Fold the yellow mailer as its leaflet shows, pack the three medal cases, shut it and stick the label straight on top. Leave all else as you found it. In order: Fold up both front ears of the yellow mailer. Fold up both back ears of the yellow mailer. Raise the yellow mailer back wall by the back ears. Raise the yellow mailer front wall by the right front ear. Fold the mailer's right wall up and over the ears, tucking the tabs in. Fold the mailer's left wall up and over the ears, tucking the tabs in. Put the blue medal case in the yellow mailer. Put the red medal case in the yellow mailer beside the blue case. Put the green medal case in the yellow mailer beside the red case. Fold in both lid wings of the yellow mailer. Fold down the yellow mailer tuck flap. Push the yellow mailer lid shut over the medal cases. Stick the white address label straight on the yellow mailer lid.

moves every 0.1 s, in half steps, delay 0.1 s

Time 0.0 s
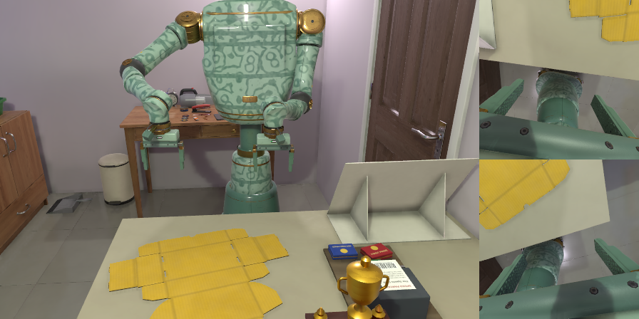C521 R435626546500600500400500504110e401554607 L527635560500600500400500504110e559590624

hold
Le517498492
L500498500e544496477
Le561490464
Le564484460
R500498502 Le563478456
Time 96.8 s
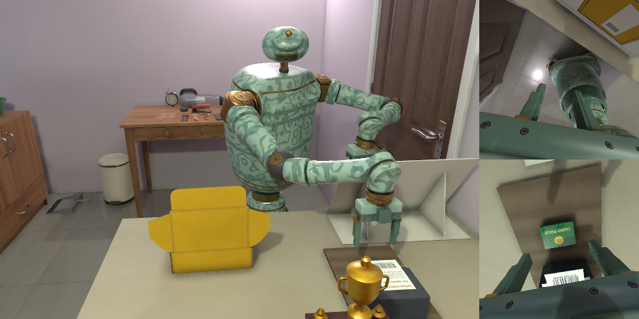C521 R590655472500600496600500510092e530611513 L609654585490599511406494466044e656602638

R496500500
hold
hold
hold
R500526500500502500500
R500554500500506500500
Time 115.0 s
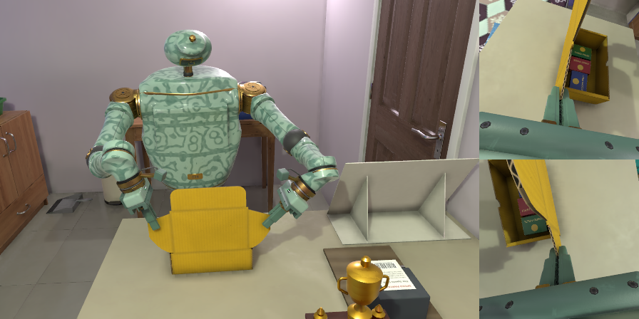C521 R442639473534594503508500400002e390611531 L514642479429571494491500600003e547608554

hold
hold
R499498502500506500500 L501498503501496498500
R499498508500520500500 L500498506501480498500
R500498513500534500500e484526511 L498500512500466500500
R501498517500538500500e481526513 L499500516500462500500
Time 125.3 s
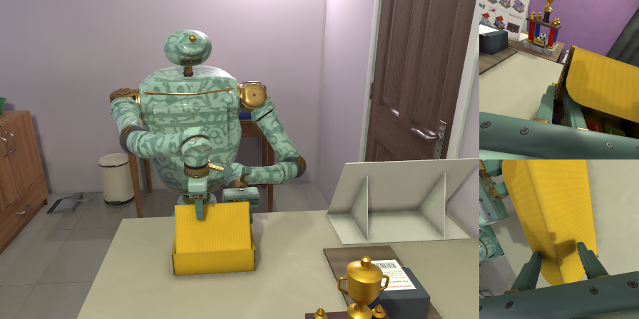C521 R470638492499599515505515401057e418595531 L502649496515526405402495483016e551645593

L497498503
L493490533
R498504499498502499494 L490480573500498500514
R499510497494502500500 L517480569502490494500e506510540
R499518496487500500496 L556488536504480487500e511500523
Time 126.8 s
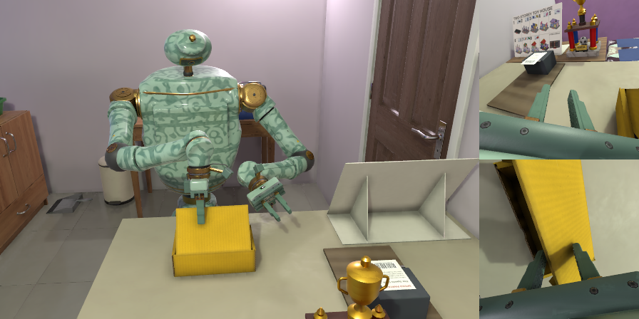C521 R470647495501598478506478403044e404610532 L532646498546525415416545468030e559639594

R498536512490500499500e489536513 L538504456517504468500
R497536509496502499504 L536506455517504470500
R497530509 L536506455515504469500e511470468
R497524509506500500513 L536504455515504467500
R498516512518500502500 L540506457517504468500
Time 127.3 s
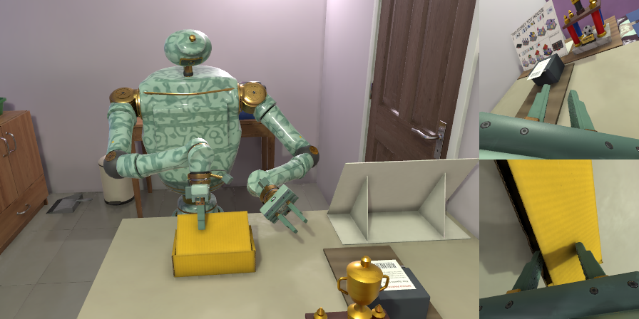C521 R470654497502595470505469405053e401617534 L541648487550524416431569479030e562632586

R499506516529500501522 L539506458517504470500
R498502525534500501500 L544508462515504469500
R497498527531500502500 L548510465515502469500
R499506521525500502500 L555514468513500467500
R500514513516502501500 L561516470511498468500
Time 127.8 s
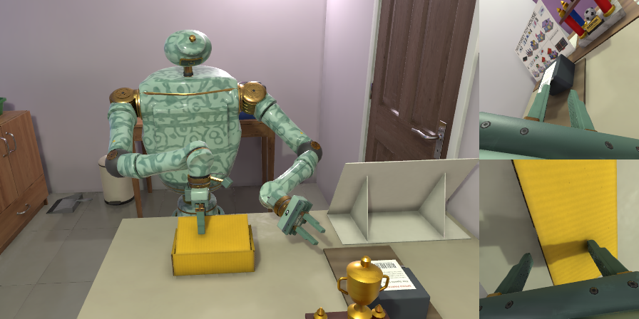C521 R469656502500600492506492401089e403615533 L553651474554519418458590493030e563626579

R500520506510500501500 L565518471511498468500
R499522504 L565518476511498468500e491484476
R499522504503500499500 L563518477511498468500
R499522502 L558516477510498470500
R499516502 L534512486508498482500
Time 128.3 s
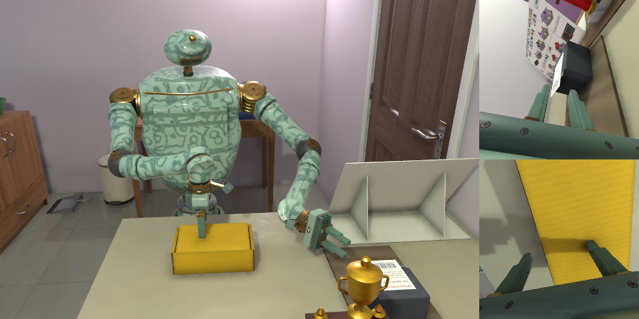C521 R469660504500600499506499400089e404616534 L571655466560509421488599502030e560623573

L512504496
L500500500500500500500
hold
L500500500
L515502494
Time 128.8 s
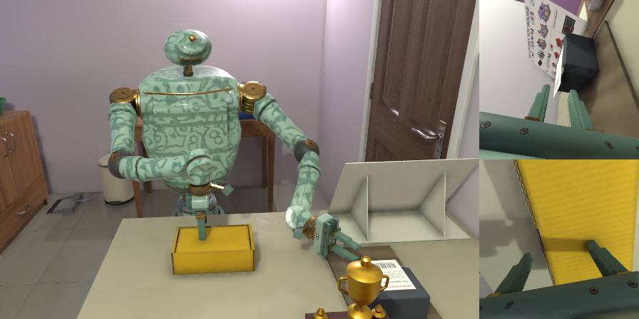C521 R469661504500600499506499400088e404617535 L575657464562507421496600506030e558622571

L534502486
L542500476
L539500471
L529500470
L519502475
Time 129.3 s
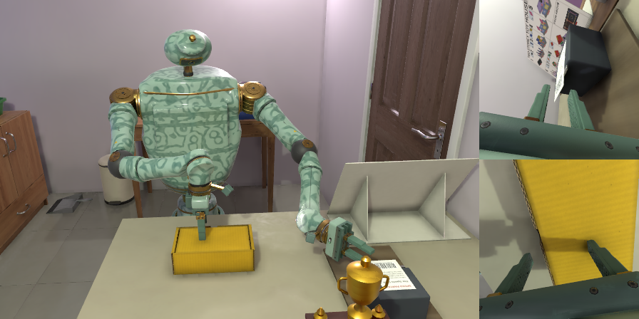C521 R469661504500600499505499400088e404617535 L584657459562507422496600505030e555621567

L510500484
L502500494
hold
L498500499500498500470
hold
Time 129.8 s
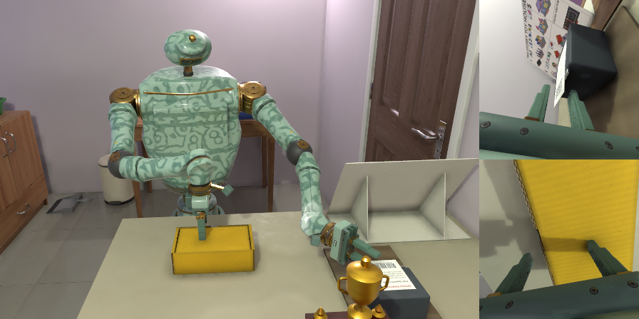C521 R469661504500600499505499400088e404617535 L586657456562507422496600506030e551620563

L500498500500500500500
hold
hold
hold
L502488501
L500472500
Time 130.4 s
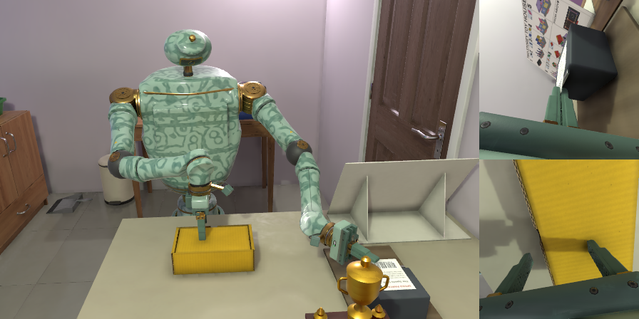C521 R469661504500600499505499400088e404617535 L586657456562507422496600505000e550620563

L501454498
L499442496
L494436492e528468503
R500502500503500499460 L484434492
R499478496503500492460 L454450506
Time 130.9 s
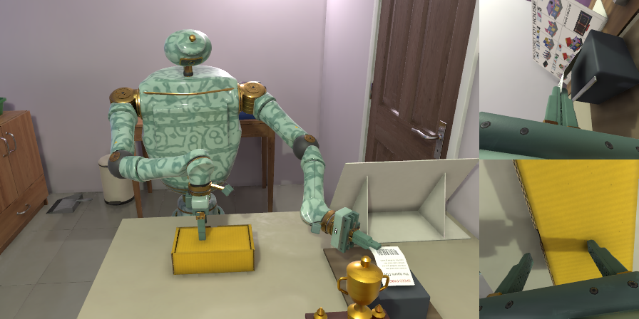C521 R469661504500600499505499400088e404617535 L585645455562507422496600506000e557615565

R496450486503500484460 L421470520
R488440460503502478460 L402484528
R479448436502502475460 L399488531
R476456422502502475481 L399492531e487522502
R476460422501502477500 L402494534
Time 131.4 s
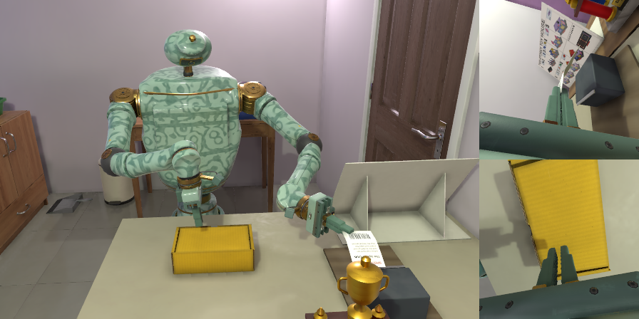C521 R468652498513599500505500400007e399613532 L568637459562507422496600506000e560617568

R478466434500502481500 L405496544
R481474449499502485500 L408498553498500499500
R489484471497500491500 L410502560496502499500
L412502561497500497500e475538513
L414502562497500497500
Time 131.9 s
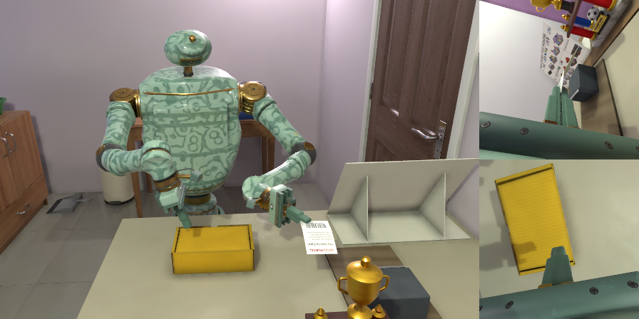C521 R462643480531595501504500400000e398609531 L541636472561506421496600505000e555625570

L412502561
L412504561496500499500
L414504562
L414502562497500497500e446542511
L412502561497500497500e442538510
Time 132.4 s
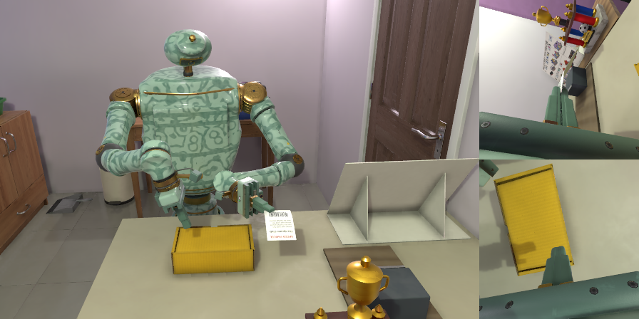C521 R462643480531595501504500400000e397609531 L518636489561504421498600503000e544637574

L411504558
L408506553496500499500
L406510536
L401518517
R500498500 L401524507499502497500e412508491
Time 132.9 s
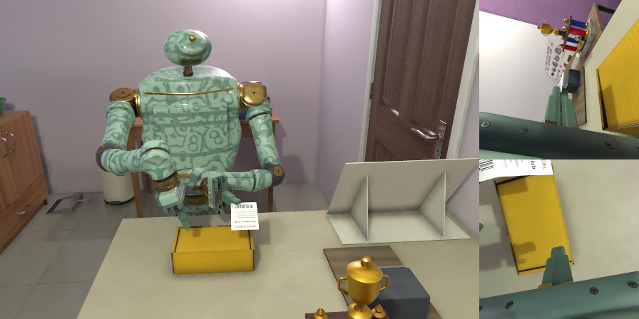C521 R462643480531595501504500400000e397609531 L494637503561501421499600501000e526647577

L406524502e417500491
L420526498e425498496
L439526500e441498501
L466516501e468498500
hold
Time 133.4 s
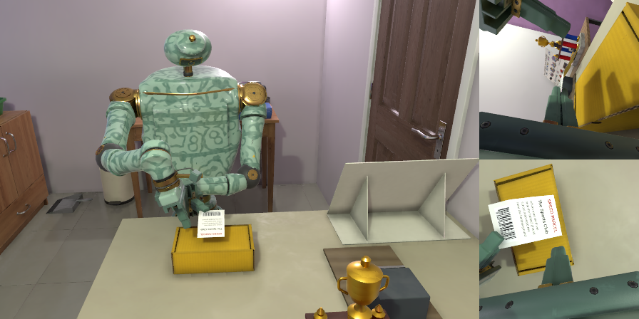C521 R462643480531595501504499400000e397609531 L472643503561500420501600500000e505648576

hold
L502500501
R504502501 L500502500
R518512504 L497512501
R534524505 L497522501
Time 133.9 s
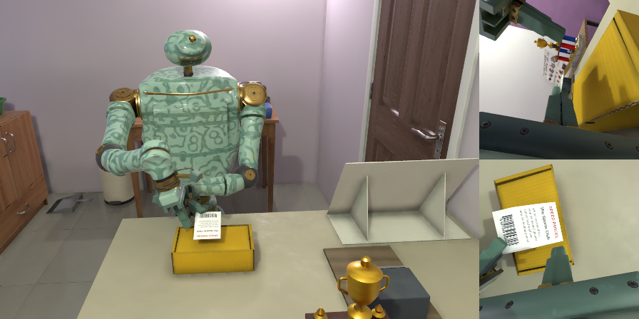C521 R462643480531595501504499400000e398609531 L470645503560500420500600500000e504647576

R542532506 L499528502
R544532506 L499528502
R544530507 L499524502
R540530505 L499520502
R527534503 L501514503
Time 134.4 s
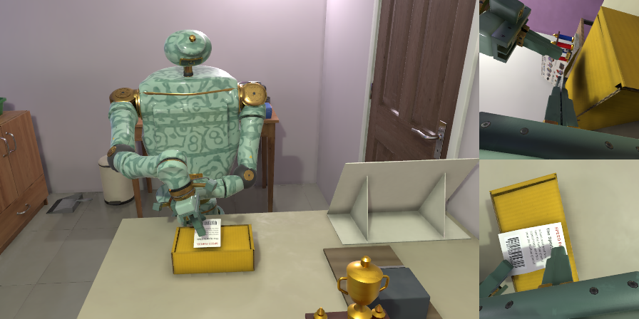C521 R473651481531595501504500400000e407610532 L469652503560500420500600500000e503648577

R508536501 L501508503
R499536502 L499502502
R497530501
R500518500
L499496504498500499512
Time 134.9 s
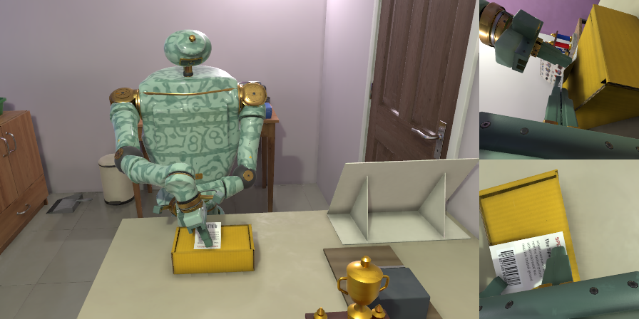C521 R476660482531595501504500400000e410613534 L469654503560500420500600501000e502649578

hold
L499500502
hold
L499498504
L490490528
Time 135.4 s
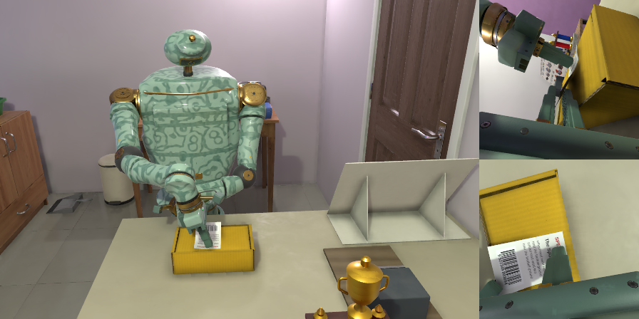C521 R476660482531595501504499400000e411613534 L469654504560500420500600500012e502649578

R499506502 L488482555
R500492506 L524474559
R501478517 L570468549500500500500e581518523
R500480542 L597466533500508500500
R497496564 L602466517500516500500
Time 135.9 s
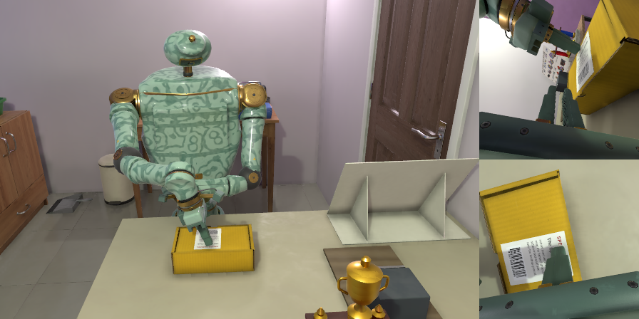C521 R476658483531595501504499400000e409614534 L475649515560500420500600500012e510653584

R496516549 L601470507498520499500
R497526520502500501500 L602472503498522499500e646452505
R501520503 L603472501500522500500e647434509
R501504503 L597474501500522500540e636424516
R500490506 L584478501500520500540e615424522
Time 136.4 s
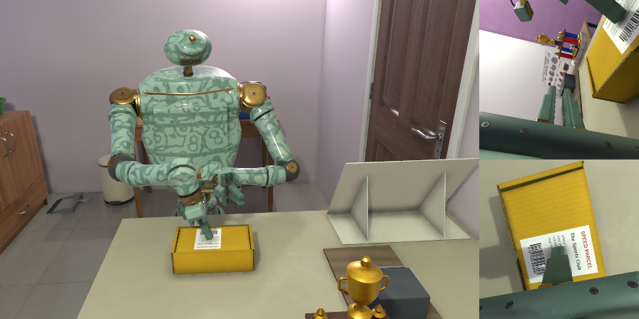C521 R476660492531595501503499400000e403620536 L502641518543500410500600500012e548644586

R501478517 L565482501500514500531e587432523
R498478544 L537486502500508500500e547458516
R495496566e472530514
R496518549
R499526516
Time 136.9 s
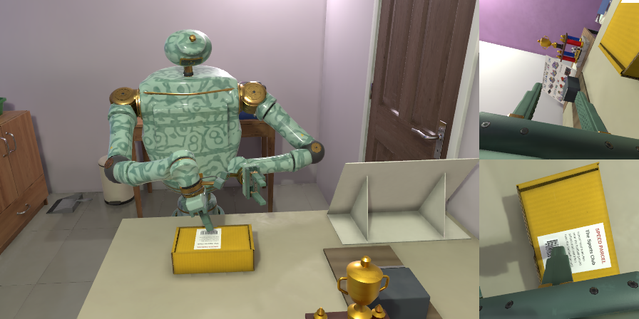C521 R476657501531595500503499400000e399623537 L516637518532500405500600500055e567630591

R501520503
hold
hold
hold
hold
R496474501500500500540
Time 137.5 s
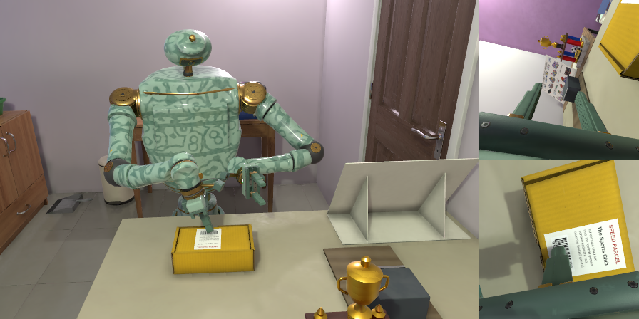C521 R475660502531595501503500400000e399625539 L516637518532500405500600500055e567630591

R484444499500500500540
R454434493500500500540
R425444490500500500515
R409452488
R409456488
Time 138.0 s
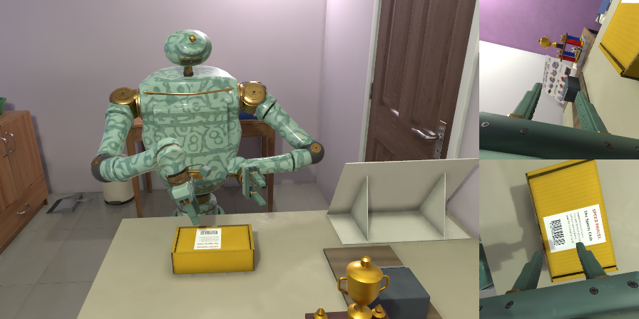C521 R464647501531595500503499400055e390620535 L516637518532500405500600500055e567630591

R421464490e439482498
R439472492e455486502
R466484495e477492501
R488492498
hold
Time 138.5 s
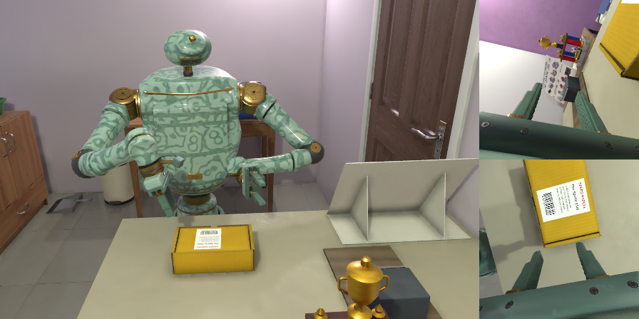C521 R448640499531595500503499400055e376616535 L516637518532500405500600500055e567630591

hold
hold
hold
hold
hold
